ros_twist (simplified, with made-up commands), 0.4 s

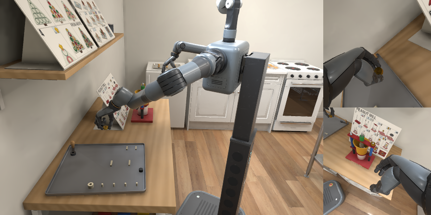R 514 -255 273, -32 13 -94, 83 51 -21, 40, tips 17 18 124, 26 75 125, 6 75 124, -15 75 121. L 531 447 140, 2 0 -100, -91 -42 -1, 21, tips 16 -26 123, 25 -64 125, 6 -62 124, -14 -43 56. Base. Camera -257 1271 739, 44 -81 -40, -87 -49 3

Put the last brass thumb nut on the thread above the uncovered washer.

right_twist: {linear: {x: 0.000, y: 0.000, z: 0.000}, angular: {x: 0.00, y: 0.00, z: 0.00}}
right_gripper: {position: 0.040}
right_thumb: {thumb_x: 0.000, thumb_y: 0.000, thumb_z: 0.000}
right_index: {index_x: 0.000, index_y: 0.000, index_z: 0.000}
right_middle: {middle_x: 0.000, middle_y: 0.000, middle_z: 0.000}
right_ring: {ring_x: 0.000, ring_y: 0.000, ring_z: 0.000}
left_twist: {linear: {x: 0.018, y: -0.245, z: 0.082}, angular: {x: -0.01, y: -0.01, z: 0.09}}
left_gripper: {position: 0.006}
left_thumb: {thumb_x: 0.000, thumb_y: 0.000, thumb_z: 0.000}
left_index: {index_x: 0.000, index_y: 0.000, index_z: 0.000}
left_middle: {middle_x: 0.000, middle_y: 0.000, middle_z: 0.000}
left_ring: {ring_x: 0.000, ring_y: 0.000, ring_z: 0.000}
cmd_vel: {linear: {x: 0.000, y: 0.000}, angular: {z: 0.000}}
